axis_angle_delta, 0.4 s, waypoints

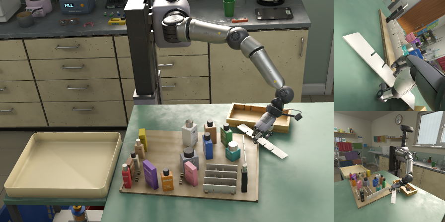R 415 -527 9, -14 -1 -99, -72 -69 10, 30, tips 13 10 91, 13 69 91, 5 37 62, -8 34 55. Base. Camera 268 -1876 1102, -13 81 -57, 99 10 -8

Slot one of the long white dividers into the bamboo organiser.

position: 0.0 0.0 -0.3; rotation: 0.95 0.23 0.20 0.8; gripper: 2.3; thumb: 0.0 0.5 0.0; index: 0.0 -0.5 0.1; middle: 0.0 0.0 0.1; ring: 0.0 0.0 0.0
base: -0.1 0.0 0.0
